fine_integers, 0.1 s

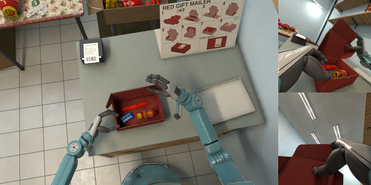R 554 -55 1024, 49 86 -15, 18 7 98, 64, tips 21 7 124, 20 87 125, 4 85 125. L 452 121 880, 0 -96 -29, -99 4 -14, 37, tips 17 -21 124, 21 -73 126, 5 -73 125. Base. Camera 235 53 1952, 30 -6 -95, -18 -98 0
55431,-5462,102381,6867,20936,18586,6404,2075,688,12433,2022,8668,12525,386,8518,12480,45151,12101,87958,13400,-15474,11433,3694,1697,-2119,12403,2071,-7315,12566,542,-7310,12493,0,0,0

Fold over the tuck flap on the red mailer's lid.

55176,-5113,102180,5073,20444,17728,6060,1358,954,12432,2123,8609,12570,382,8536,12483,45194,12298,86949,13571,-15429,11231,3799,1048,-2016,12405,2101,-7332,12523,100,-7399,12566,9,6,3
